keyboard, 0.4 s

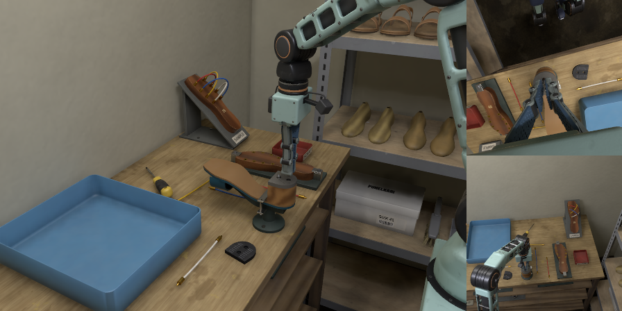R 131 476 893, 1 100 0, -46 0 -89, 7. Base. Camera 657, 0 45 89, 100 0 0

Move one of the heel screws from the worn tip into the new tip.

> a23 r9 s20 q15 x7
